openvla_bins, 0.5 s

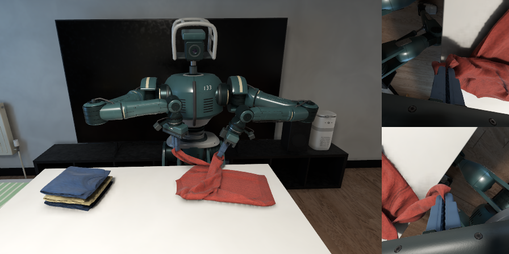R -65 92 1046, 2 89 45, -76 -28 59, 3. L 130 117 1040, -43 83 36, -10 36 -93, 3. Base. Camera 1373, -1 -94 -33

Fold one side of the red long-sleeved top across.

128 128 128 128 128 128 3 136 129 126 127 142 130 2 128 128 128
